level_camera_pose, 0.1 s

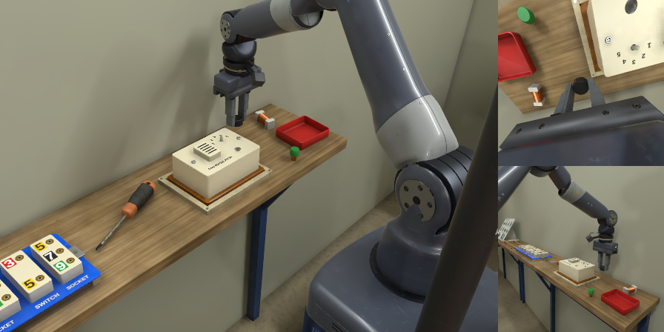R -2 639 1114, 0 100 0, -67 -1 -74, 29. Base. Camera 720, 2 57 82, 100 -4 0
R499660528500600500433499426029 B500500500

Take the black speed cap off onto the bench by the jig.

R501669533499600500433500426000
